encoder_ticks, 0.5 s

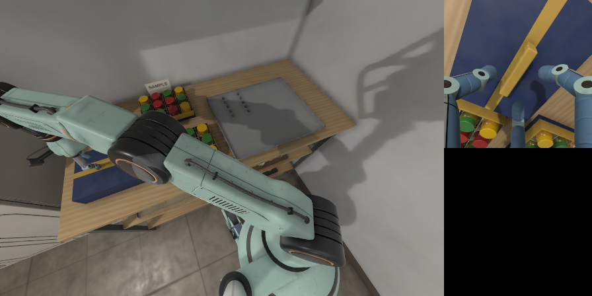R joints -50 53 37 -8 84 52, 422 513 948, 0 -1 -100, 100 -1 0, 58, tips 0 -37 147, 32 18 147, -32 19 146. Torso joints 203. Base. Camera 37 185 1433, 44 -19 -88, -39 -92 0
1473,2651,2469,1954,3003,2635,58,0,-37,147,32,18,147,-32,19,146,203,0,0,2048

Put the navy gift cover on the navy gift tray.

1478,2641,2530,1960,2946,2636,40,0,-32,146,25,15,145,-25,14,144,203,0,0,2048
